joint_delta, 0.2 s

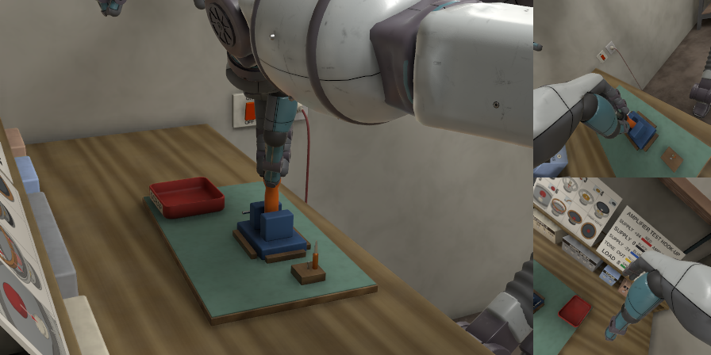R joints 55 136 -24 132 107 -31 29, 535 -450 315, 0 0 -100, 100 0 0, 119, tips 21 -14 152, 30 130 154, 6 130 155. L joints 122 18 -90 111 107 -59 -36, 490 -202 125, 0 1 -100, 55 84 1, 15, tips 21 -41 154, 34 -75 155, 9 -77 155. Torso joints 292. Camera 963 510 451, -51 -78 -37, -84 54 2

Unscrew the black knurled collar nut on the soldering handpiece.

R496500500500496503503500 L528528465560375590742485t501489497i499506498m500507497 T502
